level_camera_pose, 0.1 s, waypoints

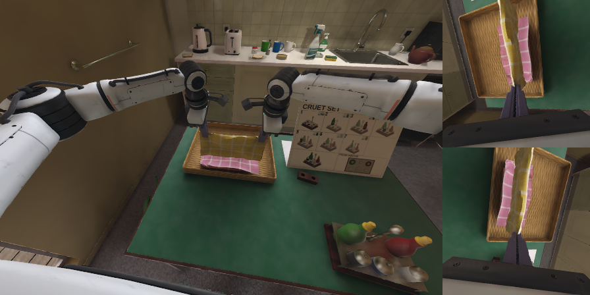R 164 398 439, 4 96 29, 13 -29 95, 2. L -67 400 471, 3 97 24, -13 24 -96, 2. Base. Head 9 46. Camera 594, 0 72 70, 100 0 0
R541600360504596529513471595002 L483600368503597524487524404002 B500500500 E500500

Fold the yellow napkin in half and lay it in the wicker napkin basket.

R540600369505593535513464593005 L485600374503597523487523404004 B500500499
